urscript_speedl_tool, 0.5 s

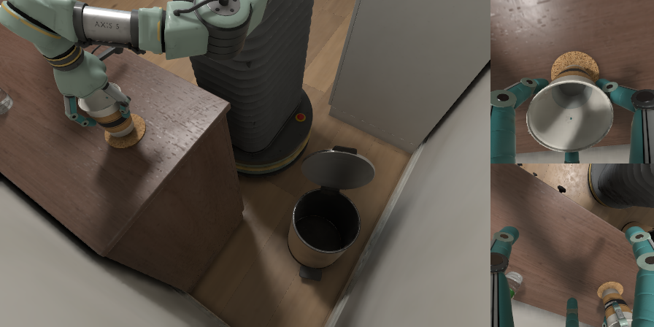R -459 452 680, 0 100 0, 82 0 -57, 142, tips 0 -82 147, 71 41 147, -71 41 147. L -335 530 423, -1 100 4, 97 2 -26, 67, tips 0 42 146, 36 -21 147, -35 -21 147. Camera 1480, -6 88 46, 100 6 0

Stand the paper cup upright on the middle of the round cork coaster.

speedl(in_tool([0.000, 0.000, 0.000, 0.00, 0.00, 0.00]), a=5) # right
rq_move(0) # right
set_thumb([0.000, 0.000, 0.000]) # right
set_index([0.000, 0.000, 0.000]) # right
set_middle([0.000, 0.000, 0.000]) # right
speedl(in_tool([-0.002, 0.001, 0.009, 0.00, 0.00, 0.00]), a=5) # left
rq_move(161) # left
set_thumb([0.000, 0.000, 0.000]) # left
set_index([0.000, 0.000, 0.000]) # left
set_middle([0.000, 0.000, 0.000]) # left
